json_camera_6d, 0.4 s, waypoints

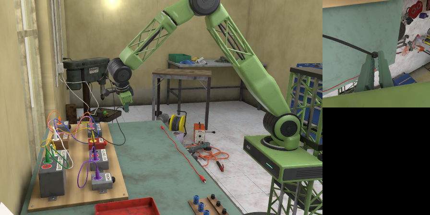R -173 16 1450, 4 74 67, -39 -60 69, 10. Base. Camera 1374, 2 -96 -27
{"arm": {"position": [-0.173, 0.016, 1.450], "rotation": [-0.919, 0.293, -0.264, -0.392, -0.603, 0.694], "gripper": 0.010}, "base": [0.000, 0.000, 0.000]}

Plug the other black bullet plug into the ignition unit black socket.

{"arm": {"position": [-0.244, 0.016, 1.404], "rotation": [-0.988, -0.104, -0.112, -0.036, -0.555, 0.831], "gripper": 0.000}, "base": [0.000, 0.000, 0.000]}
